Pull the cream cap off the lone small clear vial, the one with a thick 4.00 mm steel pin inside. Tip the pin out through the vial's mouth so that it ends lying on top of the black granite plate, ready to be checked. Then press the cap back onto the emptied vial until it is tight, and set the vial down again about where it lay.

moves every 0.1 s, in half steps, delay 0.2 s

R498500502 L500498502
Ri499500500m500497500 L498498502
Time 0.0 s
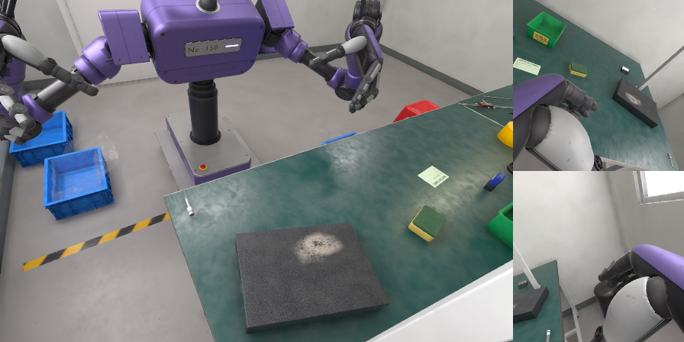C546 R388592381578558479482489402168t526482716i537682718m507683719r478684713l451681680e281661452 L571595450425543450436475573168t526518716i537318718m507317719r478316713l451319680e635655574

Ri496500500m500466497r500482502l500496502
Ri493500499m501423474r501428488l503461511
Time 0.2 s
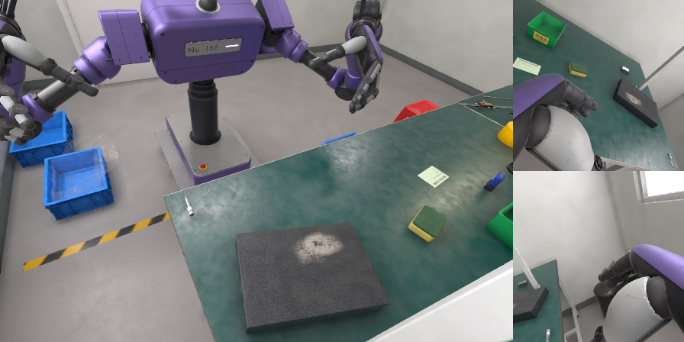C546 R388592381578558479482489402168t526482716i537682718m507683719r478684713l451681680e281661452 L571595450425543450436475573168t526518716i537318718m507317719r478316713l451319680e635655574

Ri492500499m503409433r503399448l510408492
Ri494501499m503439427r504419408l513398442
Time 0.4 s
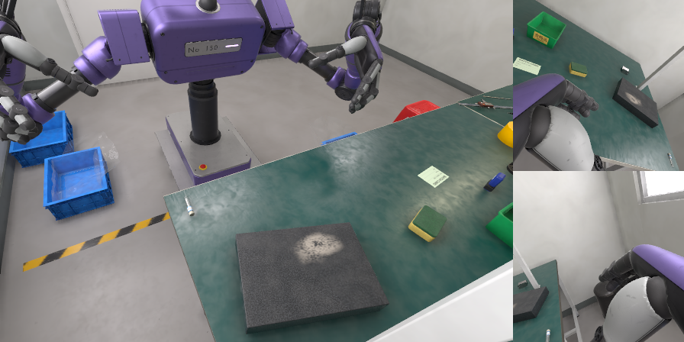C546 R388592381579558479482489402161t526482716i534682718m507656717r478668714l451676683e281661452 L571595450425543450436475573168t526518716i537318718m507317719r478316713l451319680e635655574

Rm503477452r504466429l508440422
Ri499500500m501495483r501495469l502487443
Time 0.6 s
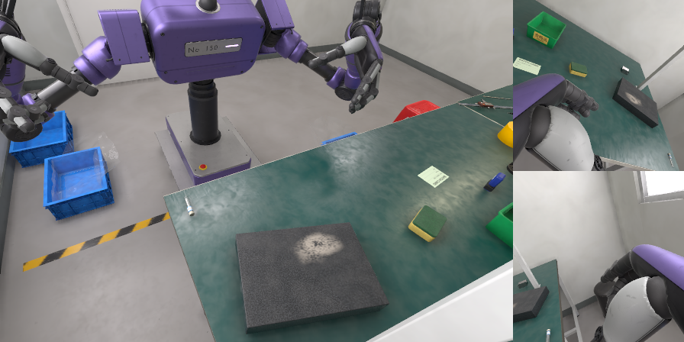C546 R388592381579558479483489402127t526481716i528682717m509587667r480585674l458601681e281661452 L571595450425543450436475573168t526518716i537318718m507317719r478316713l451319680e635655574

R500498502m500499490r500500495l500501480
Rm500500493r500500496l501500496
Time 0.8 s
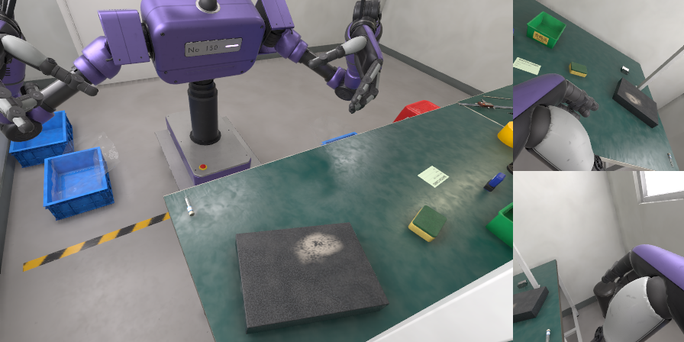C546 R388592381578558479482489402122t526481716i526683717m511576638r482569624l463566619e281660452 L571595450425543450437475573168t526518716i537318718m507317719r478316713l451319680e635655574

Rl501500497
Rr500500496
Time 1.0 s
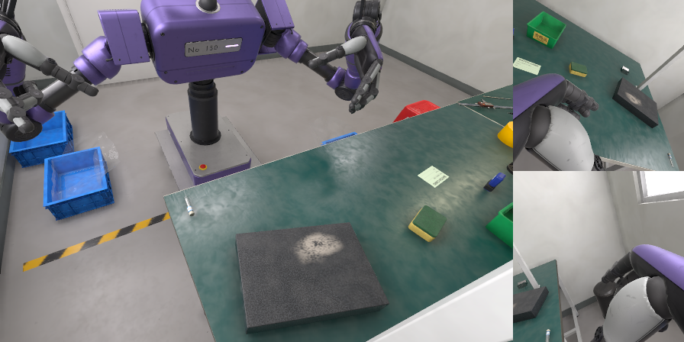C546 R388592381578558479482489402122t526481716i526683717m511576633r482569622l463567609e281660452 L571595450425543450436475573168t526518716i537318718m507317719r478316713l451319680e635655574

Rr500500497 Li498500500m500517500r500506501
Rr500501497l500501498 Li494500500m500560486r499540498l502522509
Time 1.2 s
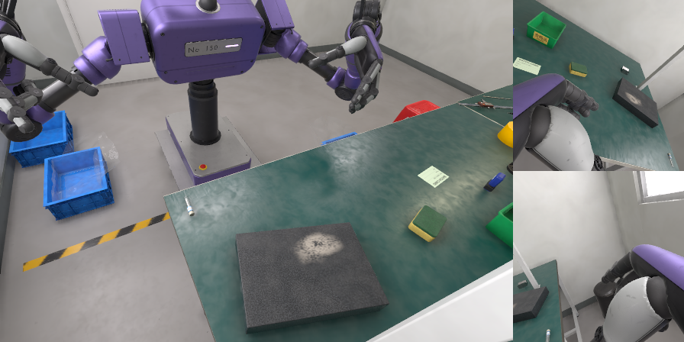C546 R388592381578558479482489402122t526481716i526683717m511576631r483569619l463567607e281661452 L571595450425543450436475573168t526518716i537318718m507317719r478316713l451319680e635655574

Li492500499m502593447r502598464l508574505
Rl500501499 Li492500499m504577422r504598421l512606464
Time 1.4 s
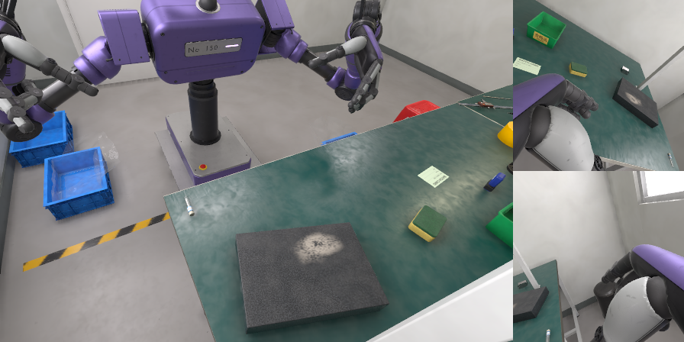C546 R388592381578558479482489402122t526481716i526683717m511576631r483569617l463567606e281661452 L571595450425543450436475573168t526518716i535318718m507331719r478322714l451320681e635655574

Lm503536440r504554416l509577420
Lr502513452l503528432
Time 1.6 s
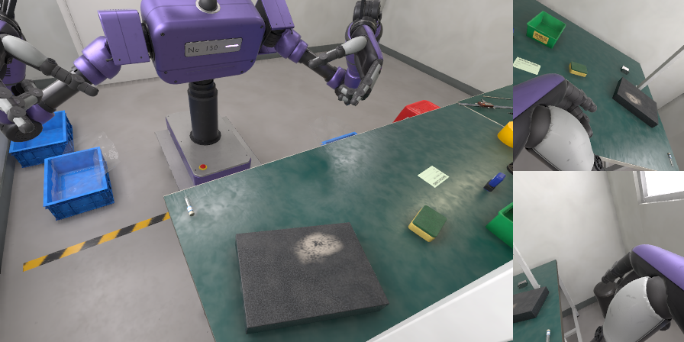C546 R388592381578558479482489402122t526481716i526683717m511576631r483570616l463568605e281661452 L571595450425543450437474573131t526519716i529318718m508405680r479400690l457380689e635655574

Lm500502489r501501487l500498468
Lm500501492r501500496l501500494
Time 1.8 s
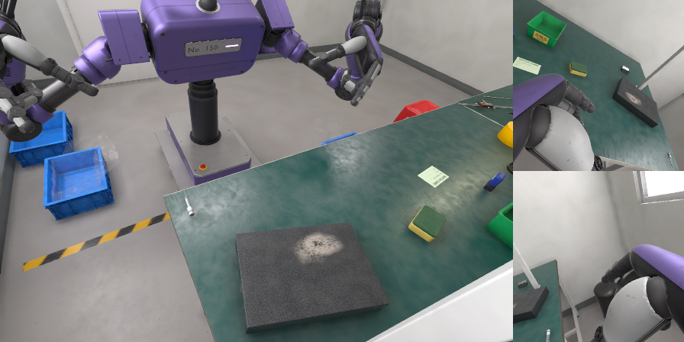C546 R388592381579558479482489402122t526481716i526683717m511576631r483570616l462568605e281661452 L571595450425543450437474573122t526519716i526318717m510423639r482429627l463435624e635654574

Lr500500496l501500497
Lr500500496l501500497
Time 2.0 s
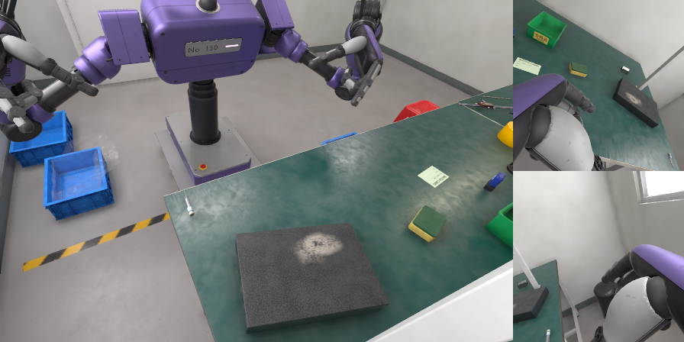C546 R388592381579558479482489402122t526481716i526683717m511576631r483570616l462568605e281661452 L571595450425544450436474573122t526519716i526318717m510424633r482430622l462431610e635654574

Lr500500496l501500497
R500498502t500504501i500489502 L498498500t500496501i500511502l500500497
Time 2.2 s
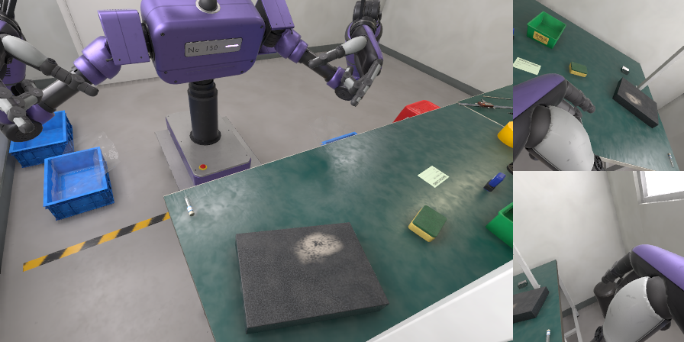C546 R388592381578558479482489402122t526481716i526683717m511576631r483570616l462568605e281661452 L571595450425543450436475573122t526519716i526318717m510424630r483430619l463432608e635655574

R508502502502502502500t500512501i500481502 L494498492t500488501i500519502
R518508501502506502500t500512501i500484501 L489500477500502500500t500488501i500516501
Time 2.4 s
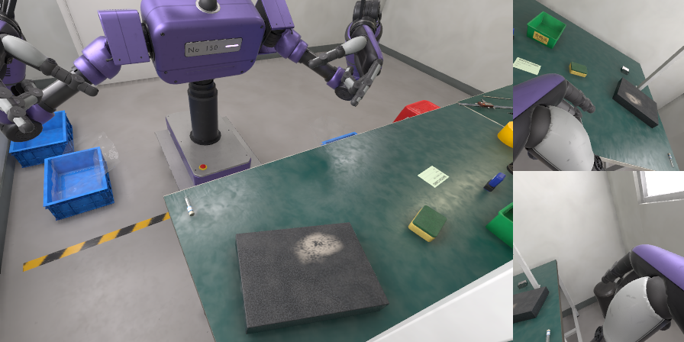C546 R388592381578558479482489402121t526481716i526682717m511576631r483570616l462568605e281661452 L571595450425543450436475573121t526519716i526319717m510424630r483430617l463432606e635655574

R532516498504512504500t500513500i500488500 L480502455498502502500t500487500i500512500
R546524497508516508500t500512500i500488500 L473504438498502502500t500488500i500512500
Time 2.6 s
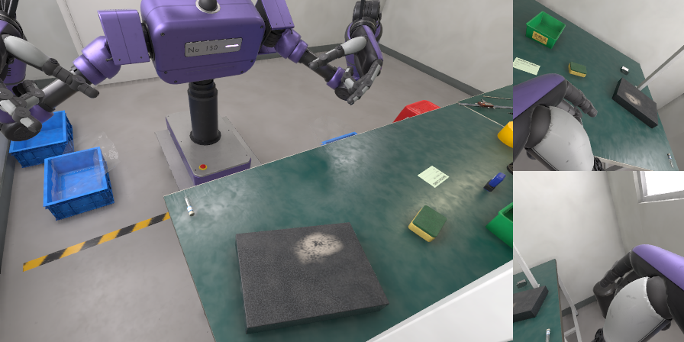C546 R389593381578559479481490402104t527491718i527666719m511576631r483570616l462568605e281660452 L571595448425543450437475573104t527509718i526335719m510424630r483430616l463432605e635655573

R550526499508516508500t500513500i500487500e475410481 L469504436498504502500t500487500i500512500
R546522499508514508500t500513500i500488500e486416471 L471502440496502502500t500487500i500512500
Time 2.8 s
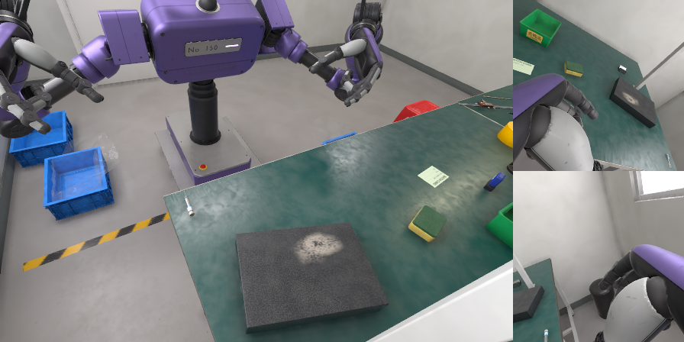C546 R393596380576561476477491403093t527498718i527659719m511576630r483570616l462568605e279656451 L568596443424543451438474574093t527502718i526341719m510424630r483430616l463432605e633655569

R542522498506512506500t500512500i500488500e483404481 L473502440496500502500t500488500i500512500
R532516500504510504500t500511500i500488500e476408495 L478502455t500489500i500512500
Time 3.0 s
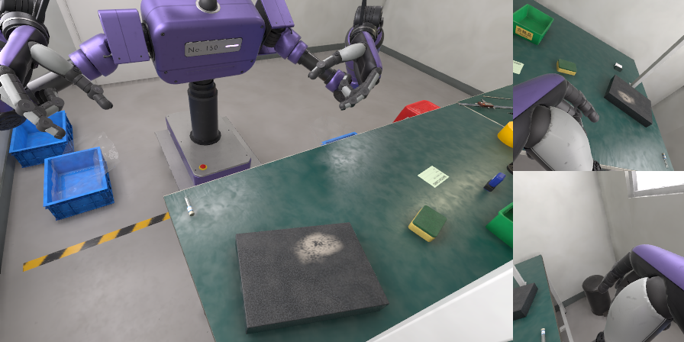C546 R399599380572565473471493405080t527507718i527650719m511576630r483570616l462568605e275646449 L565597436422543453440474576080t527493718i526350719m510424630r483430616l463432605e631655563

R518506503502506502500t500511500i500488500e480432501 L487498475496498502500t500489500i500512500
R510502503502502500500t500511500i500488494e488452501 L493498488t500489500i500512494
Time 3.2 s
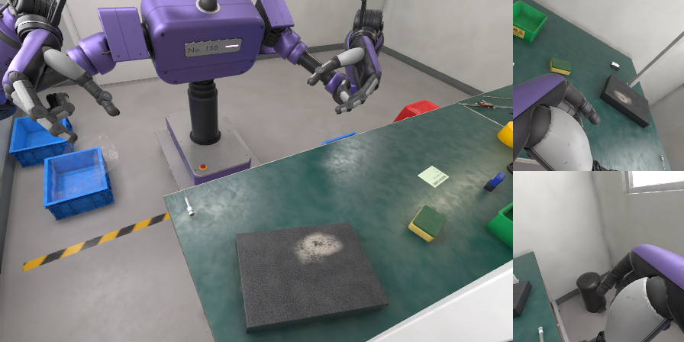C546 R404602379568567471466495406068t527515718i527642719m511576630r483570616l462568605e273636447 L562597429422542454441474577068t527485718i526358719m510424630r483430616l463432605e629655558

R508504500502500500500t500510500i500488487 L495500488t500490500i501512487
R506504502502500500500t500510499i502488480e494464502 L493498488t500490499i502512480
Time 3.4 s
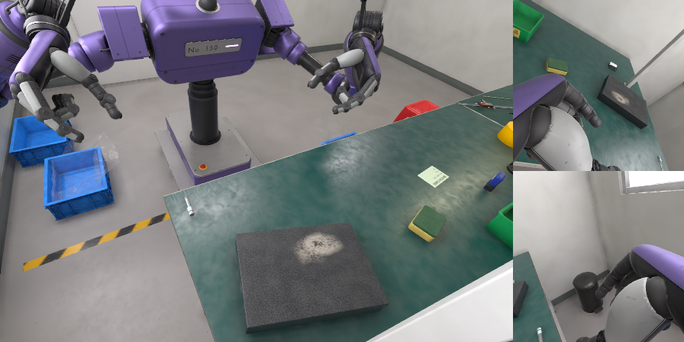C546 R405602379567568470463495407057t527522718i527634719m511576630r483570616l462568605e271627447 L561597427422542454441474577057t527478718i526366719m510424630r483430616l463432605e627655555

R506506504502502500500t499510493i502489486e498470496 L493498488t499490493i502510486
R508506502502502502500t500510487i502490493e505472488 L493500488498500502500t500490487i502510493
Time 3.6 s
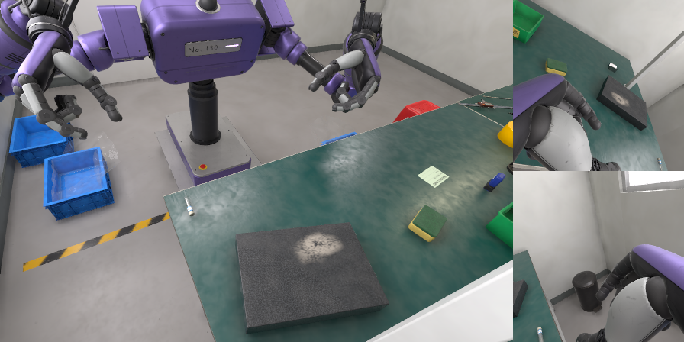C546 R406603378566569470463496407045t527529718i527624708m511576630r483570616l462568605e270623447 L561598425422541453441475577045t527471718i527376708m510424630r483430616l463432605e627655555

R508506502502502502500t501509484i501492499e503468490 L493500490t501491484i501510499
R504502500502504500500t502510485e500462494 L493498488t502490485i500506499
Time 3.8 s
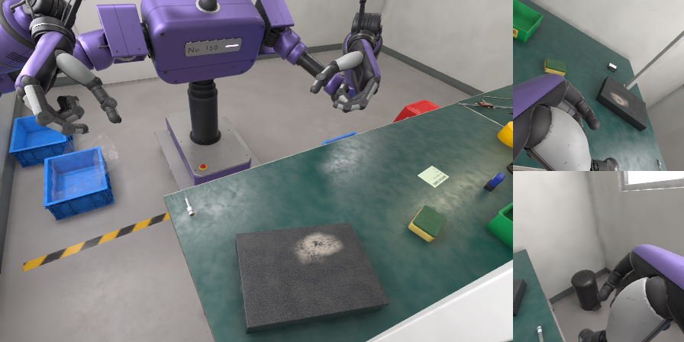C546 R407604379565569470462496408034t527536713i529617698m511576630r483570616l462568605e270620447 L560598424422541453441475577034t527464713i529383698m510424630r483430616l463432605e626655553

R502502500t502510491e513490485 L493496488500500500500t502490492i500504500m500499500
R504504498500502500500t502508497e532526464 L493498488t501492497
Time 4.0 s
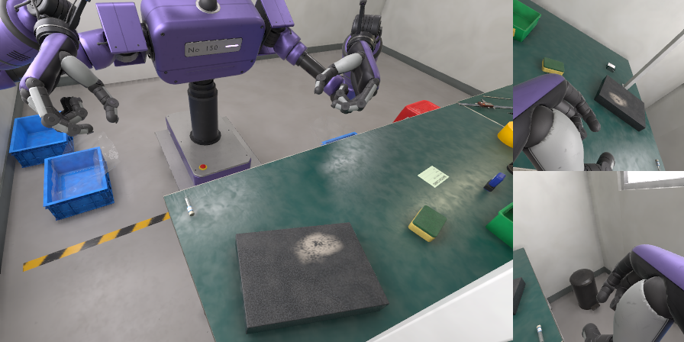C546 R409605378564571470461497408025t528543702i530612698m511576630r483570616l462568605e270616447 L559598422421540453441475577024t528457701i530389698m511425630r483430616l463432605e625656553

R508508498502502502500t501506500e547546447 L495500488t500494499
R510504501502502502500t499495504i501496499m500500499r500500499l501500499e553548443 L493500488498500500500t500495499
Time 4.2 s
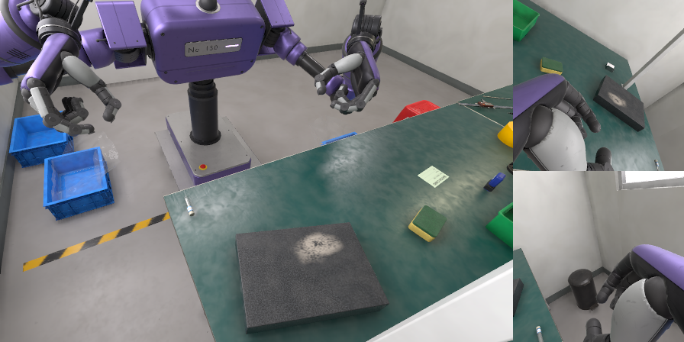C546 R409605378564571469459497409018t529549696i530611698m511576630r483570616l462568605e269612447 L559598421421540454442475577018t529451696i530389698m511424629r483430616l463432605e625656551

R512502503502504502500t499494501i500499500m500501500r500501500l501500500e562550437 L491496485t500507502i500502499
R524512499504508504500t500504498 L486500469498502502500t501498500
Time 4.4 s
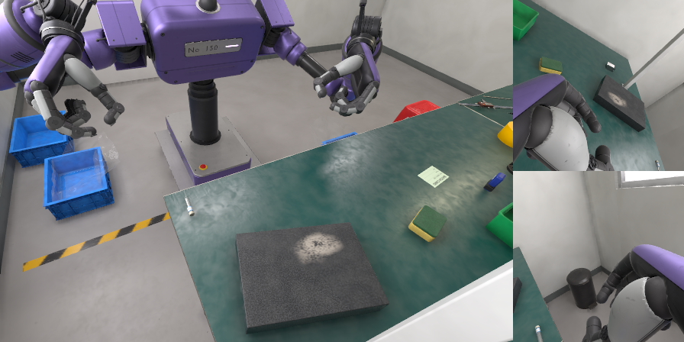C546 R410606377563571469458497409015t529552696i530611698m511576630r483570616l462568605e272615443 L558598419421540454442474577014t528447696i530390698m511424629r483430616l463432605e624655550

R538520494506510506500t501507497m500500501 L481504453i501501500
R544524494508512506500 L477506447498502502500
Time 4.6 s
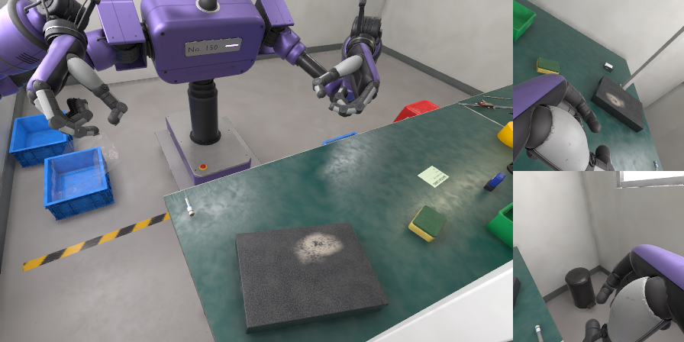C546 R411607378562572468456498410020t528547698i530610698m511576630r483570616l463568604e277618439 L557598417421540454442475578017t529450697i530390698m511424629r483430616l463432605e623655549

R540518498506512506500e604522424 L477500453498502502500
R536514500506510506500e573496446 L480500461498500502500
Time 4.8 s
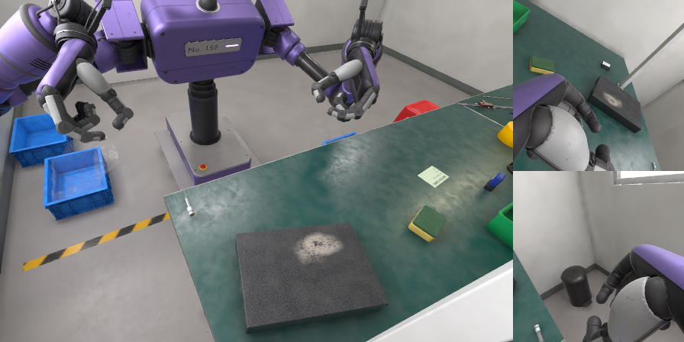C546 R416610377559574468453499412014t529553696i530610698m511576630r483571616l463568604e287623429 L555599411420540455444475579012t529445696i530390698m511424629r483430616l463432605e621655545

R532512500506508506500e546474463 L484500465i499501500
R528512500504506504500e529456478 L484500467496498502500
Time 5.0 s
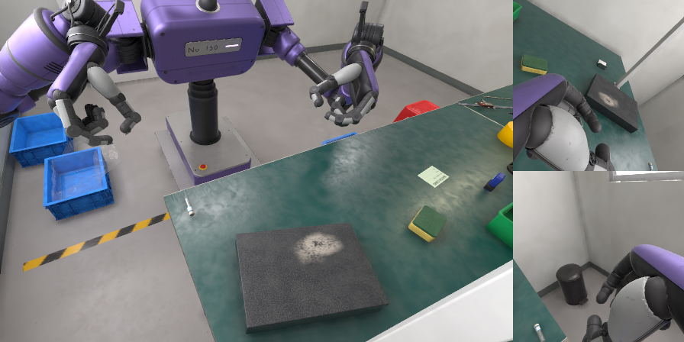C546 R419612376555576466448500414013t529554695i530610698m511576630r483571616l463568604e297625421 L552599406419539457445474580011t530445696i531390698m511424630r483430616l463432605e619655541

R526512499504506504500e519448483 L482500467
R524512497506506504500e519446485 L484502467498500502500
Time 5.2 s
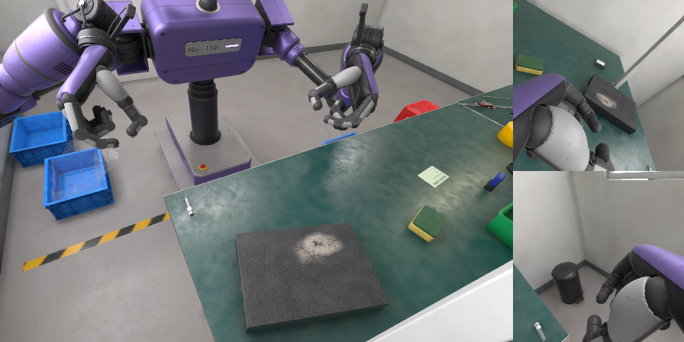C546 R423614376553578465445500416013t529554695i530610698m511576630r483571616l463568604e302621417 L551599402418539457446475580011t530444696i530391699m511424630r483430616l463432605e617655538

R526510497506506504500e519442485 L484500467
R526512499506506504500e525442485 L484502465
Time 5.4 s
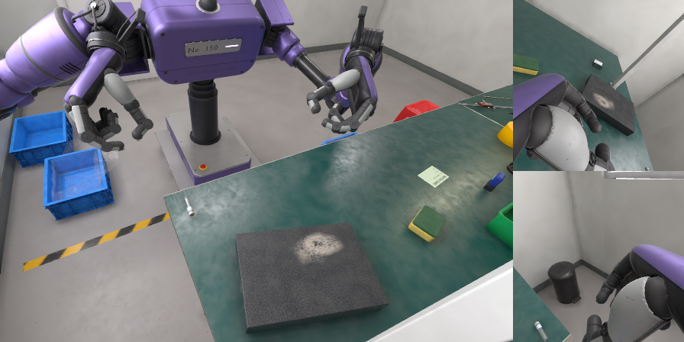C546 R426615375550579465442500418013t529554695i530610698m511576630r483571616l463568604e304615415 L549600398418538457446475581011t530444696i530391699m511424630r483430616l463432605e615655536

R526512499506508504500e525442485 L484500463498498502500
R526512499506508504500e531448484 L482500463498500502500i501501499
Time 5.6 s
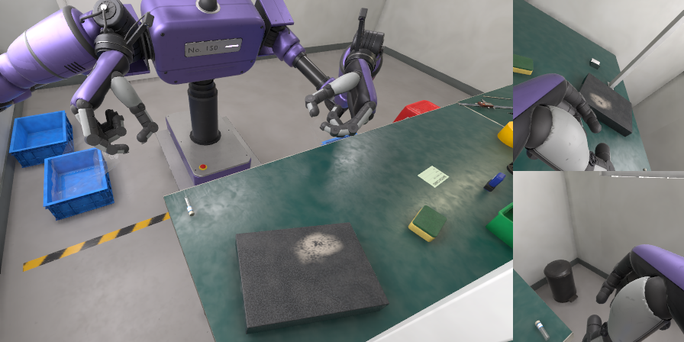C546 R429617375547581464440500420013t529554695i530610698m511576630r483571616l463568604e307608414 L547600394417538458447475581011t530444696i530391699m511424630r483430616l463432605e613654533

R528512500506506504500e539452484 L484500465498500502500
R534516498508508504500e547446483 L480502457498500502500
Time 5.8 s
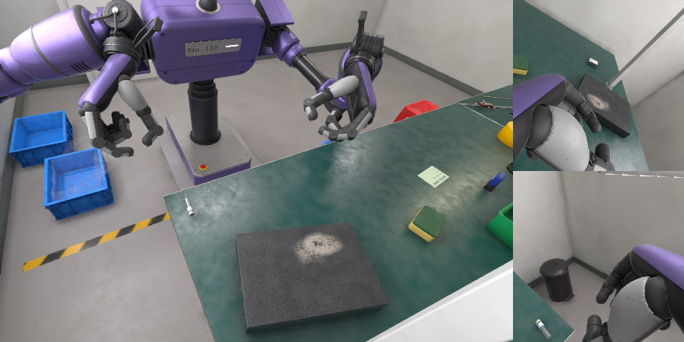C546 R431619374545582464437500422013t529554695i530610698m511576630r483571616l463568604e309601412 L545601390417537459448475582011t530444696i530391699m511424630r483430616l463432605e611654531

R542520496510512507500e565430480 L475502445496500502500
R548522495510514509500e579426476 L471504438496500502500i499500500
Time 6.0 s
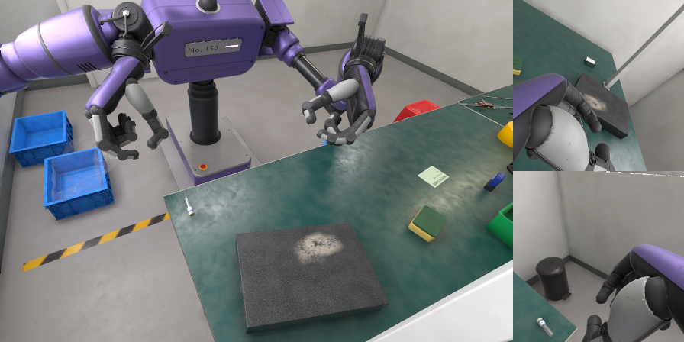C546 R434621374542583464435501424013t529554695i530610698m511576630r483571616l463568604e313595411 L544601386416537460449475582011t530444696i531391698m511424630r483430616l463432605e609653528

R556526493509516511500e597428477 L468506428498500502500
R567532492511520513500e621430477 L461508414496500504500e453484453
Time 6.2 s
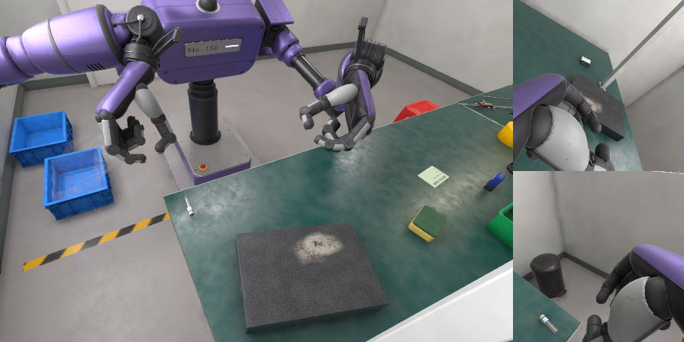C546 R439624373538585465430501428013t529554695i530610698m511576630r483571616l463568604e319587409 L540601379415536461451475584011t530444696i531391698m511424630r483430616l463432605e606652524

R569532492511520511500e627438481 L459504412e466466460
R562530495511518511500e617456486 L466506420496496502500e470470464
